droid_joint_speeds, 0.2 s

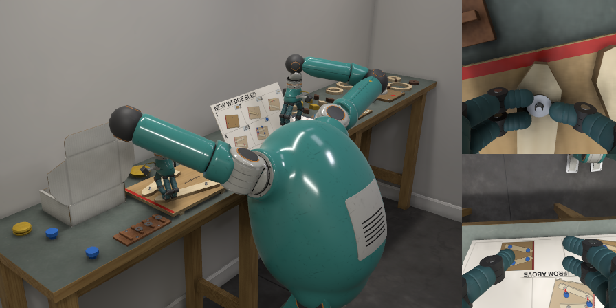R joints 137 119 -99 127 111 -99 -54, 318 -398 168, 0 0 -100, 0 100 0, 49, tips 0 -34 146, 12 32 147, -12 32 147. L joints 128 64 -111 113 -74 64 50, 447 161 33, -1 0 -100, 96 -28 -1, 14, tips 0 18 130, 12 -13 131, -12 -14 131. Torso joints 435. Base. Camera -727 1209 865, 59 -70 -40, -76 -64 0

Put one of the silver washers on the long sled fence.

[0.00, 0.00, 0.00, 0.00, 0.00, 0.00, 0.00, 0.61, 0.000, 0.000, 0.000, 0.000, 0.000, 0.000, 0.000, 0.000, 0.000, 0.00, 0.00, 0.00, 0.01, 0.00, 0.00, 0.00, 1.00, 0.000, 0.000, 0.000, 0.000, 0.000, 0.000, 0.000, 0.000, 0.000, 0.000, 0.000, 0.000, 0.00]
